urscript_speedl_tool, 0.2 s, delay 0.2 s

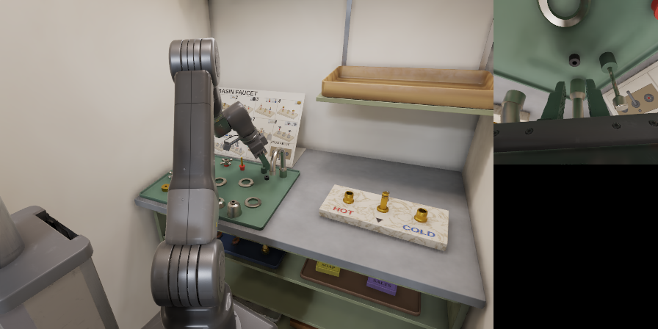R 42 538 1008, 42 90 11, -25 0 97, 27. Camera 609, -3 47 88, 100 6 0

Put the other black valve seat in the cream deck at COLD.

speedl(in_tool([0.037, 0.000, 0.077, -0.01, -0.02, 0.01]), a=5)
rq_move(192)
